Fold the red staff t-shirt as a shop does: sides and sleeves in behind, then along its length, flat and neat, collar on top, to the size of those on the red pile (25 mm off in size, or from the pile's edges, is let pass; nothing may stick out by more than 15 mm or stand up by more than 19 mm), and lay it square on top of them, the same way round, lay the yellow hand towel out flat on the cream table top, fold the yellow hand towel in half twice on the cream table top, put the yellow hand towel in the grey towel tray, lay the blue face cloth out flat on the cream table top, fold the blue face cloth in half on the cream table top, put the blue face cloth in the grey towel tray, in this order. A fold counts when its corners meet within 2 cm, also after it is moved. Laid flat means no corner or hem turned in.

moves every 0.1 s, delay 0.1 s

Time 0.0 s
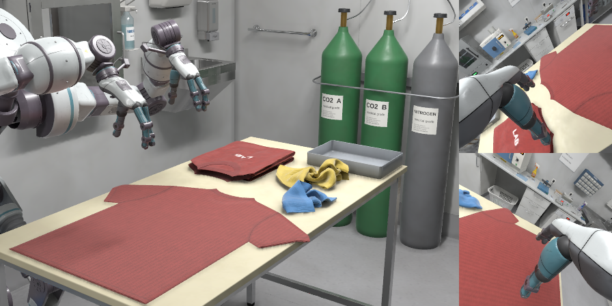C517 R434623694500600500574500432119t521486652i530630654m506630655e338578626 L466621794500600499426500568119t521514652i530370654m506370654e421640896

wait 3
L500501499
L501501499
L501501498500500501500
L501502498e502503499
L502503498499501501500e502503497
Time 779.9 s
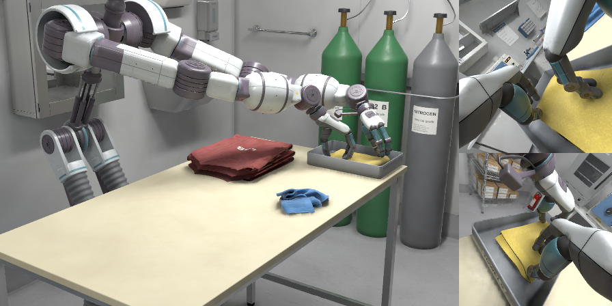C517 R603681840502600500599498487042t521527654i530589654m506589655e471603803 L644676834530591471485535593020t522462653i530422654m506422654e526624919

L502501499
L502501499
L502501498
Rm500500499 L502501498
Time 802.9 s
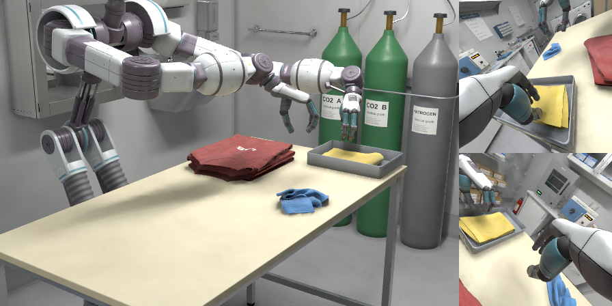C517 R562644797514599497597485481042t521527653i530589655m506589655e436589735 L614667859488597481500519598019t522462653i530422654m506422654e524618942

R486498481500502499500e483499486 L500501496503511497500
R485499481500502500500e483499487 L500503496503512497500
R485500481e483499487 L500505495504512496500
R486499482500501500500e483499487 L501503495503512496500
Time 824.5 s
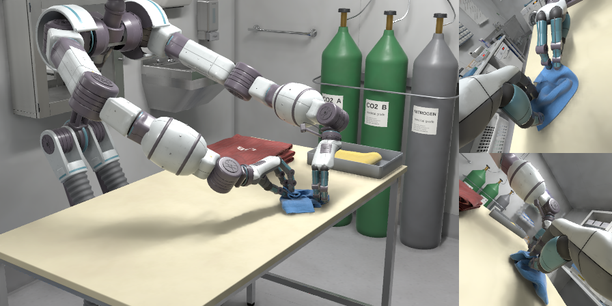C517 R547676735561573530557433548001t521543655i530565656m506563656e404599716 L577683742503600498524501597043t521474654i530410654m506410655e515614853

Rt502523492i499486494m501491495
Rm501492496
hold
R500501500
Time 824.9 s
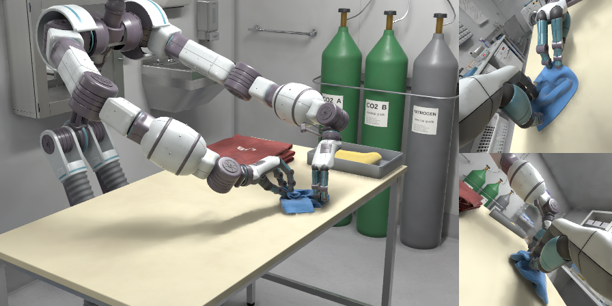C517 R546676735561573530557433548000t520543655i530560654m506562655e404599716 L577683742503600498524501597043t521474654i530410654m506410655e515614853

R500501499
hold
R499501499
hold
hold
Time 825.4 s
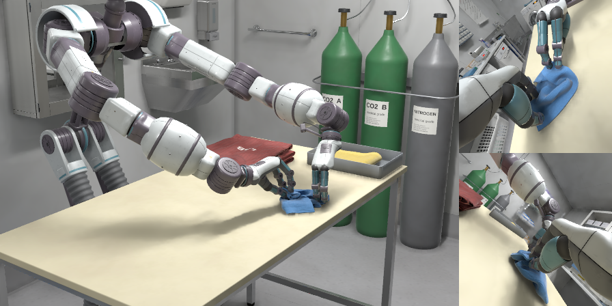C517 R546676734561573530557433548000t520542655i530560654m506562655e404599716 L577683742503600498524501597043t521474654i530410654m506410655e515614853

hold
R499501500
R499501499
hold
hold
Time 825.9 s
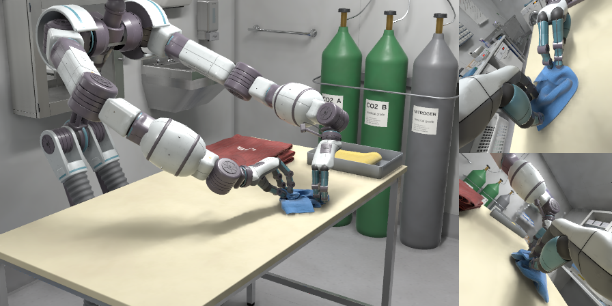C517 R546677734561573530557433548000t520542655i530560654m506562655e404600716 L577683742503600498524501597043t521474654i530410654m506410655e515614853

R500501500
hold
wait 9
L500501500
L500502500
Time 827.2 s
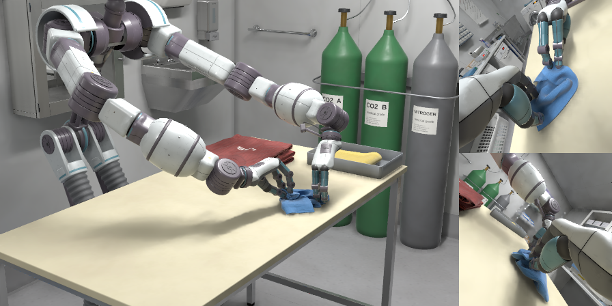C517 R546677734561573530557433548000t520542655i530560654m506562655e404600716 L577683742503600498524501597043t521474654i530410654m506410655e515614853

L500503500
L500504500
L500504500i499500501
L500504500
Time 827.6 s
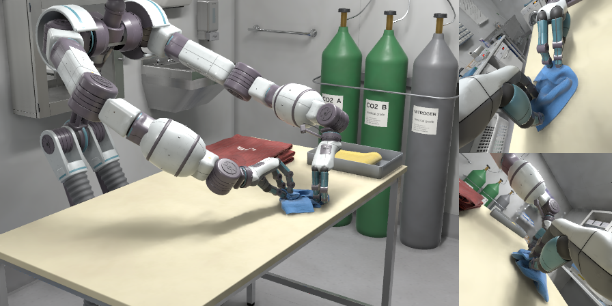C517 R546677734561573530557433548000t520542655i530560654m506562655e404600716 L577684742503600498524502597043t521474654i530410654m506410655e515615853

L500504500
L500504500i500499500
R500501499
hold
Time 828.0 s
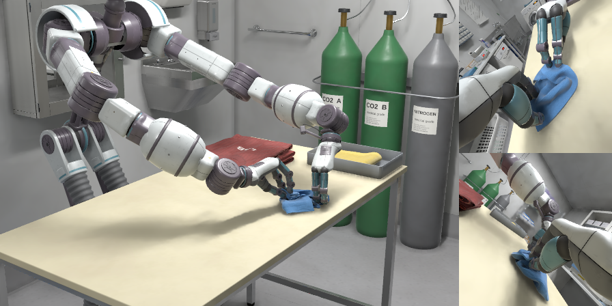C517 R546677734561573530556433548000t520542655i530560654m506562655e404600716 L577684742503600497524502597043t521474654i529411655m506410655e515615852

L501504500i500498500
R500500500 Lt500501499
L500504501
hold
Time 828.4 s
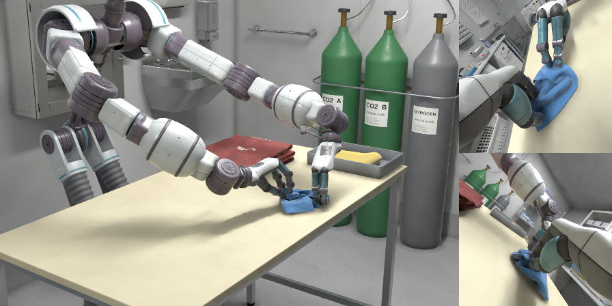C517 R546677734561573530556433548000t520542655i530560654m506562655e404600716 L577685742502600497524502597043t521474653i530411654m506410655e515615852

hold
Li501498501
Lt500500501
Lt500498501i500502501m500505500
L500505500t500496501i500505500m500506500
